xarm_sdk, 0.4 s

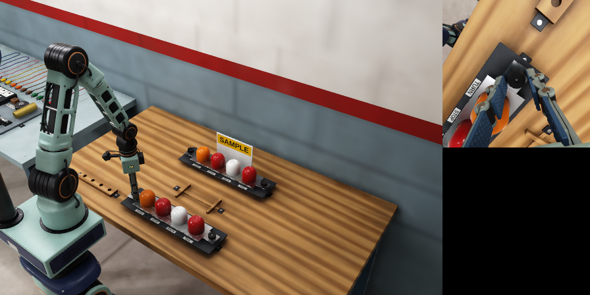R 341 21 65, 1 0 -100, 61 79 0, 35. Base. Camera -475 -1001 1190, 65 48 -59, 59 -81 -1
arm.set_servo_cartesian([340.7, 21.2, 65.3, 179.7, 0.2, 142.4])
arm.set_gripper_position(218)
base.move(0.0, 0.0, 0.0)

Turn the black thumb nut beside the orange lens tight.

arm.set_servo_cartesian([340.8, 22.2, 65.3, 179.7, 0.2, 191.1])
base.move(0.0, -0.1, 0.0)
